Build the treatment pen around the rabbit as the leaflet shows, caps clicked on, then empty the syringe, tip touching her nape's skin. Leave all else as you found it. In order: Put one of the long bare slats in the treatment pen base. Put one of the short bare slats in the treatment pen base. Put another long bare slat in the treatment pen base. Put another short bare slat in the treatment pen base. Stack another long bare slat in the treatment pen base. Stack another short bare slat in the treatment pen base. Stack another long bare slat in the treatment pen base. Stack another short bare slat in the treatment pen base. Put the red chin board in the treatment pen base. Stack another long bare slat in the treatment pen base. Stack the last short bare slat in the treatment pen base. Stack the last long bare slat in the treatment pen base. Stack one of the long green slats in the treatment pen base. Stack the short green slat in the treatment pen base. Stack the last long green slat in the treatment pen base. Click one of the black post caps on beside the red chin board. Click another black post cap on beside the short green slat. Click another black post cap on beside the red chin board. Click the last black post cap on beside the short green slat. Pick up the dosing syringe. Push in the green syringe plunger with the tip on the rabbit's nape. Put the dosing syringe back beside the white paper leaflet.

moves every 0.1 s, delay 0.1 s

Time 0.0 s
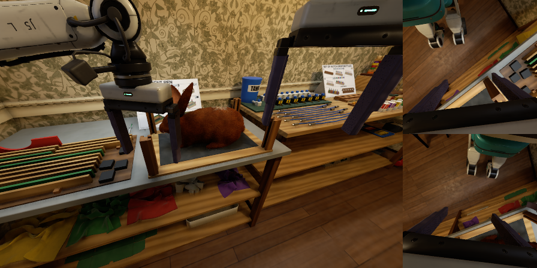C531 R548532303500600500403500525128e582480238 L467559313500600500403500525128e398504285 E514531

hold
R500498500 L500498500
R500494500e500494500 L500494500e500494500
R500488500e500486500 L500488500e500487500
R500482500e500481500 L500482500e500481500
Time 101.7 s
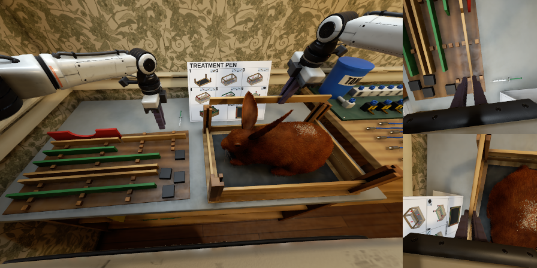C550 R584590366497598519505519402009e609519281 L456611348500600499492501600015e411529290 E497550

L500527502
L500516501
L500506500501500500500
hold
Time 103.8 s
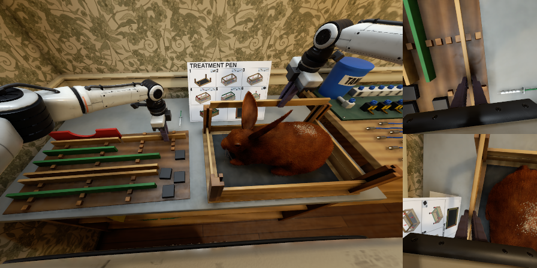C550 R585593365498598517505517402009e607521283 L456633349500600500492500600015e414542291 E497550

R500505501489500499500
R500503500
hold
hold
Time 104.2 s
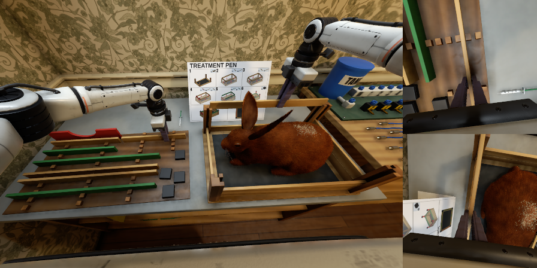C550 R585595365499600500505500400009e596524291 L456633349500600500492500600015e414542291 E497550

hold
R500510500 L500500500500500500485
R500522500
R500536500e499514504
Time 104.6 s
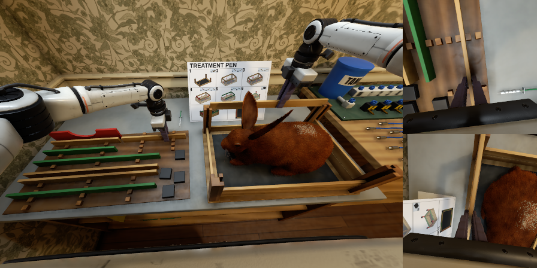C550 R585596365500600500505500400009e597524291 L456633349500600500492500600015e414542291 E497550

R500545500e498518504
R500545500e497521505
R500540500500500500500e496520503
R500528500
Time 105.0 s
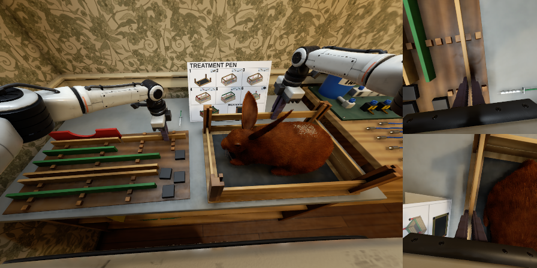C550 R585614365500600500505500400009e596532293 L456633349500600500492500600009e414542291 E497550

R500516500
R500506500
hold
hold
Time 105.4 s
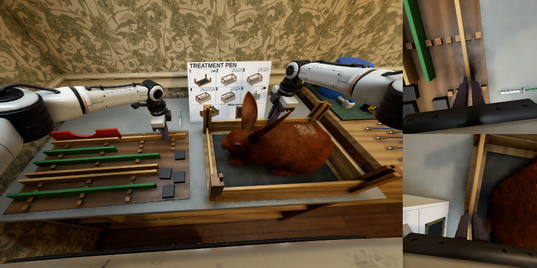C550 R585623365500600500505500400009e594537293 L456633349500600500492500600009e414542291 E497550

R500502500500500500517
hold
hold
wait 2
R500499500
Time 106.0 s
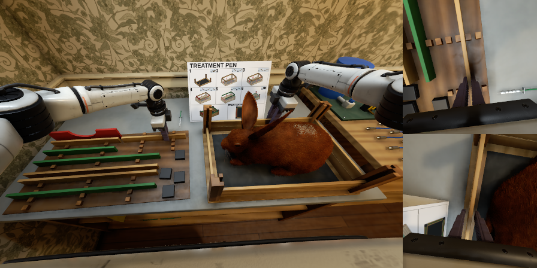C550 R585623365500600500505500400026e594537293 L456633349500600500492500600009e414542291 E497550

R500494500 L500495500
R500485500 L500487500
R500470500 L500472500e495483499
R500453499 L500457500
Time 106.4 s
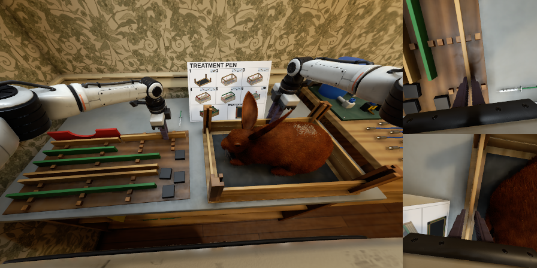C550 R585619365500600500505500400026e595535293 L456629349500600500492500600009e413541291 E497550

R500441499e503471496 L500447499
R500437500e498470497 L501444498
R500437500e493471499 L504452494500505500500
R500439500 L509466488501515499500
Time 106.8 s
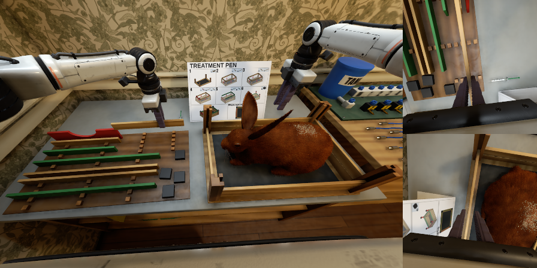C550 R585596365500600500505500400026e597524291 L456609349500600501492499600009e410529290 E497550

R500449500 L512477482502523498500
R499465499 L515483478502527498500e489488493
R500481500 L516485476503528498500
R500493500 L517485475503528498500
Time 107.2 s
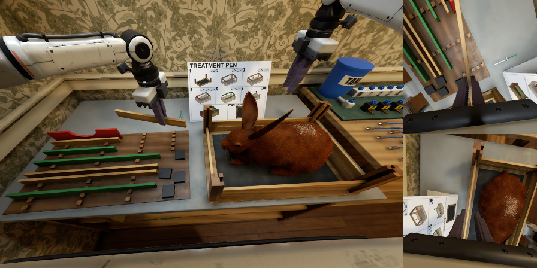C550 R585574365500600500505500400026e593515291 L461597341503600504523496597009e406523287 E497550

L518486476502528498500
L518487477502528498500
L519488477502528498500
L520490478502528498500e498497498
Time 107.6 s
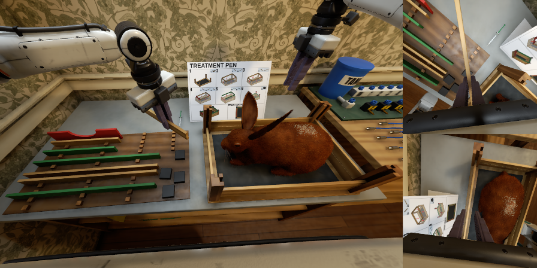C550 R585572365500600500505500400026e592514291 L470590329509599506566489574009e401521284 E497550

L526491477502527498500e504495501
L536491473503527498500e511495505
L546493471503528498500e521497510
R501500500 L553497472503527498500e529499513
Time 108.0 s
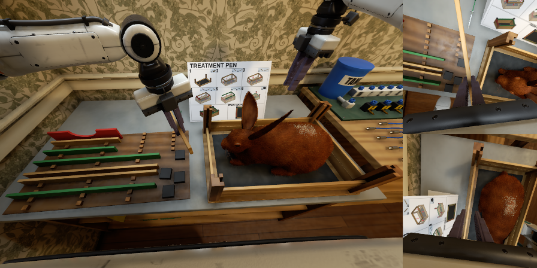C550 R585572365500600500505500400026e592514291 L484586318514599506591485540009e404519285 E497550

L551501476502524498500e532501513
L543503481502519498500e529503511
L532506488501512498500e523504508
L522509495
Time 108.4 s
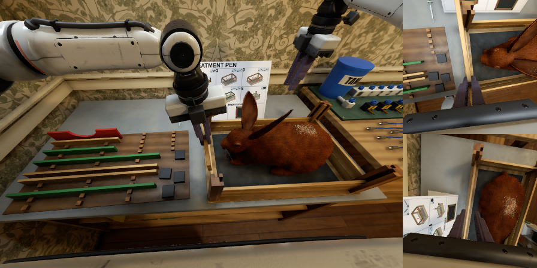C550 R585572365500600500505500400026e592514291 L504586308518598504598482507009e417519290 E497550

L513509499500501499500
hold
L501501500
L500500500
